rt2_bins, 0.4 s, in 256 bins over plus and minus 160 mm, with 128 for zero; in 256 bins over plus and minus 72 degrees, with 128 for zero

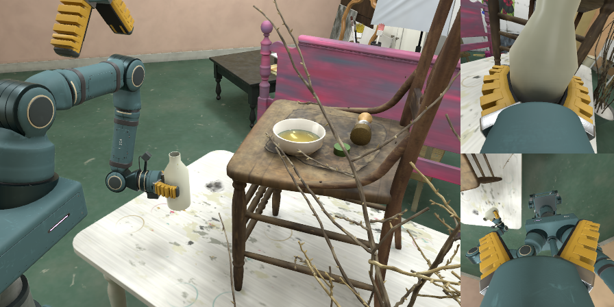R 388 63 1387, 0 0 -100, 0 -100 0, 87. L 239 523 817, 97 25 0, 25 -97 3, 68. Camera 795 -437 1557, -32 80 -50, 93 37 -1

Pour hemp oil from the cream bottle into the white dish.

0 128 128 128 128 128 128 1 116 123 44 128 128 128 84
